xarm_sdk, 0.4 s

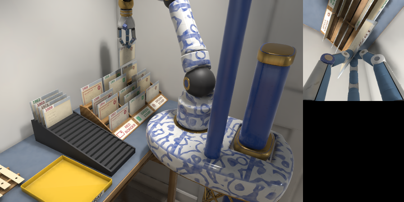R 542 -247 334, 0 -3 -100, 100 0 0, 0, tips 0 -9 147, 6 4 146, -6 4 146. Base. Camera -192 815 704, 42 -77 -47, -87 -49 3
arm.set_servo_cartesian([542.5, -247.5, 333.9, 179.8, 1.7, 89.9])
arm.set_gripper_position(0)
arm.move_thumb(0.0, -9.0, 146.8)
arm.move_index(5.9, 4.3, 145.9)
arm.move_middle(-6.0, 4.3, 145.9)
base.move(0.0, 0.0, 0.0)

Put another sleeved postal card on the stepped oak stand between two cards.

arm.set_servo_cartesian([536.1, -310.2, 270.8, 180.1, 2.8, 89.9])
arm.move_thumb(0.0, 0.0, 142.4)
arm.move_index(-4.0, -2.6, 139.1)
arm.move_middle(3.8, -2.6, 139.1)
base.move(0.0, 0.2, 0.0)
